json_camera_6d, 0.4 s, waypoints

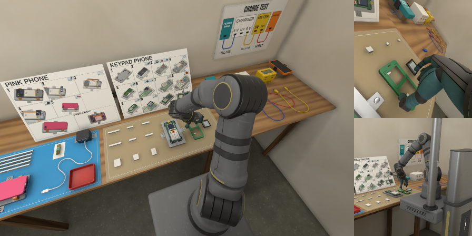R 88 33 804, 0 62 78, 88 -38 30, 41, tips 13 3 98, 12 77 99, 6 36 62. Base. Camera 692, 0 -62 -78
{"arm": {"position": [0.088, 0.033, 0.804], "rotation": [-0.479, -0.688, 0.545, 0.878, -0.376, 0.297], "gripper": 0.041, "thumb": [0.013, 0.003, 0.098], "index": [0.012, 0.077, 0.099], "middle": [0.006, 0.036, 0.062]}, "base": [0.000, 0.000, 0.000]}

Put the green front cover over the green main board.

{"arm": {"position": [0.090, 0.056, 0.832], "rotation": [-0.339, -0.737, 0.585, 0.941, -0.265, 0.210], "gripper": 0.041, "thumb": [0.013, 0.003, 0.098], "index": [0.012, 0.077, 0.099], "middle": [0.006, 0.036, 0.062]}, "base": [0.000, 0.000, 0.000]}
